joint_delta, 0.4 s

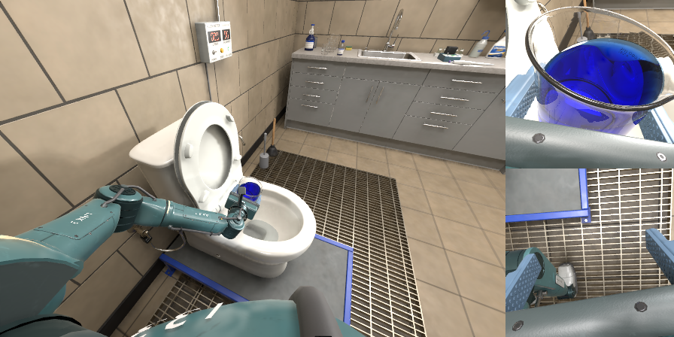R joints -67 49 21 135 -149 52 -151, 201 -368 668, 33 1 -94, -2 -100 -1, 110. L joints 56 31 -105 80 -28 -59 102, 603 174 678, 95 4 -30, -6 -95 -30, 89. Torso joints 303. Base. Head 15 40. Camera 112 22 1240, 74 20 -65, 26 -97 0

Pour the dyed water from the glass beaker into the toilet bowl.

R499499500500500499499500 L520482467490526449385490 B500500500
